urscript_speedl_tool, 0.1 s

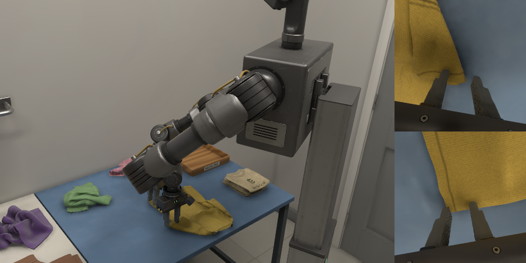R -150 930 1340, -8 99 -7, 64 0 -77, 29. L -62 924 1193, 0 100 0, -77 0 -64, 36. Base. Camera 1755, 2 41 91, 100 -4 0

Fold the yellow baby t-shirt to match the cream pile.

speedl(in_tool([-0.003, -0.001, 0.013, 0.00, 0.00, 0.00]), a=5) # right
rq_move(188) # right
speedl(in_tool([0.000, -0.003, 0.011, 0.00, 0.00, 0.00]), a=5) # left
rq_move(172) # left
set_base([0.000, 0.000, 0.00])
